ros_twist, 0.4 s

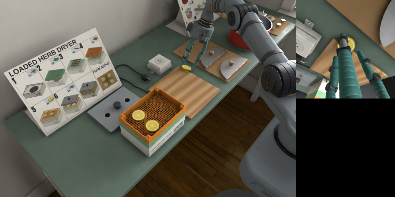R 652 -262 54, 8 31 -95, -16 -93 -32, 59. Base. Camera 104 610 888, 46 -48 -74, -72 -69 0

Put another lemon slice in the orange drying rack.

twist: {linear: {x: -0.003, y: 0.009, z: -0.030}, angular: {x: 0.01, y: 0.00, z: -0.02}}
gripper: {position: 0.064}
cmd_vel: {linear: {x: 0.000, y: 0.000}, angular: {z: 0.000}}
